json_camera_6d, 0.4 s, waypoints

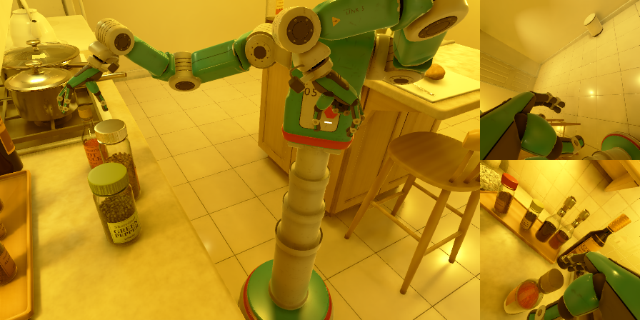R -326 -106 671, -1 92 39, -92 15 -36, 63, tips 10 -8 81, 14 70 82, 3 71 82, -8 69 80, -18 67 68. L 150 -51 508, -2 81 59, -98 -13 15, 40, tips 10 -6 82, 15 -56 83, 4 -56 83, -7 -26 43, -14 -26 39. Camera 463, 2 -81 -59
{"right": {"position": [-0.326, -0.106, 0.671], "rotation": [0.386, 0.365, -0.847, -0.923, 0.145, -0.357], "gripper": 0.063, "thumb": [0.010, -0.008, 0.081], "index": [0.014, 0.070, 0.082], "middle": [0.003, 0.071, 0.082], "ring": [-0.008, 0.069, 0.080], "little": [-0.018, 0.067, 0.068]}, "left": {"position": [0.150, -0.051, 0.508], "rotation": [-0.203, 0.573, -0.794, -0.979, -0.133, 0.154], "gripper": 0.040, "thumb": [0.010, -0.006, 0.082], "index": [0.015, -0.056, 0.083], "middle": [0.004, -0.056, 0.083], "ring": [-0.007, -0.026, 0.043], "little": [-0.014, -0.026, 0.039]}}

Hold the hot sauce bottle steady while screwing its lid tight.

{"right": {"position": [-0.329, -0.084, 0.696], "rotation": [0.191, -0.114, -0.975, -0.975, -0.138, -0.175], "gripper": 0.063, "thumb": [0.010, -0.012, 0.079], "index": [0.014, 0.074, 0.080], "middle": [0.003, 0.074, 0.081], "ring": [-0.008, 0.074, 0.078], "little": [-0.018, 0.072, 0.065]}, "left": {"position": [0.150, -0.051, 0.508], "rotation": [-0.203, 0.573, -0.794, -0.979, -0.134, 0.154], "gripper": 0.040, "thumb": [0.010, -0.006, 0.082], "index": [0.016, -0.056, 0.083], "middle": [0.004, -0.056, 0.083], "ring": [-0.007, -0.026, 0.043], "little": [-0.014, -0.026, 0.040]}}
